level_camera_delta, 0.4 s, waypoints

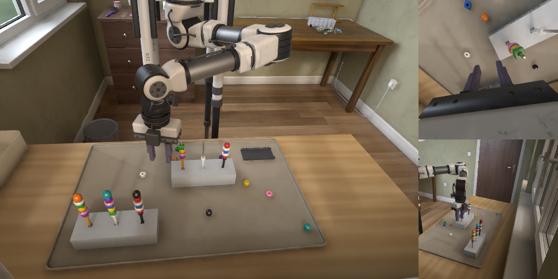R -111 476 497, 0 100 0, 99 0 -15, 35. Base. Camera 1366, 3 63 77, 100 -5 0

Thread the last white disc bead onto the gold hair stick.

R435558525500489500500 B500500500
